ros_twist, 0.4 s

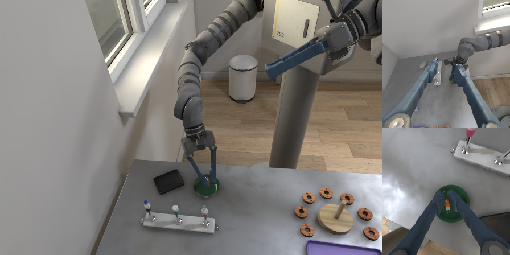R 607 161 851, 10 49 -87, 98 -20 0, 8. L 451 236 1236, 73 -46 -50, -66 -64 -38, 38. Camera 897 622 1583, -35 -65 -67, -83 54 -9

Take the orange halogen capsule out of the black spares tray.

right_twist: {linear: {x: -0.076, y: 0.070, z: 0.000}, angular: {x: 0.00, y: 0.00, z: 0.40}}
right_gripper: {position: 0.000}
left_twist: {linear: {x: 0.004, y: 0.009, z: -0.022}, angular: {x: -0.03, y: 0.04, z: -0.04}}
left_gripper: {position: 0.038}
